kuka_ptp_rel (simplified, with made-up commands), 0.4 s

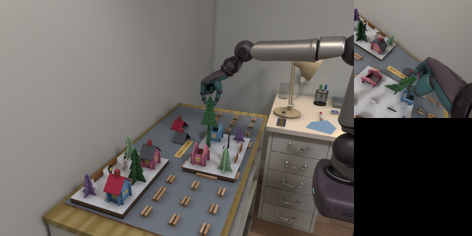R joints -30 10 -36 87 11 46 -8, 579 9 246, 3 0 -100, 100 0 3, 13, tips 15 26 125, 15 62 126, 7 45 63, -10 43 56, -22 42 51. Torso joints 541. Base. Camera 282 1044 631, 36 -85 -39, -92 -39 0

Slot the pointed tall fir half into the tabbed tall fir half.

PTP_REL {A1 0.91, A2 1.07, A3 0.91, A4 4.41, A5 1.72, A6 -5.26, A7 -1.69}
GRIP(0.0)
